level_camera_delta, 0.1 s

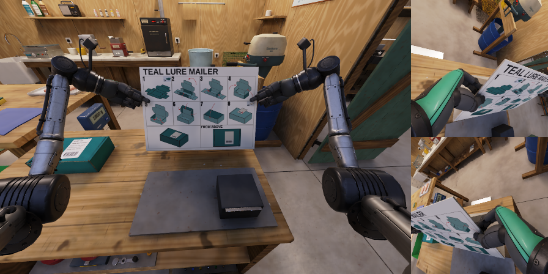R 174 213 482, -90 37 -25, -3 50 86, 0, tips 15 39 124, 24 51 125, 6 52 124, -10 42 56, -22 42 51. L -211 212 471, 91 37 -19, 3 -51 -86, 0, tips 15 -39 123, 24 -52 125, 4 -52 124, -10 -42 56, -22 -41 51. Base. Head -2 32. Camera 476, 0 63 78, 100 0 0

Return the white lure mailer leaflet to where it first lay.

R499499500500500500501t502525488i496486494m499490494r500499501l500500500 L497500499500500500500t503476489i497512494m501510494r500500500l500500500 B496510500
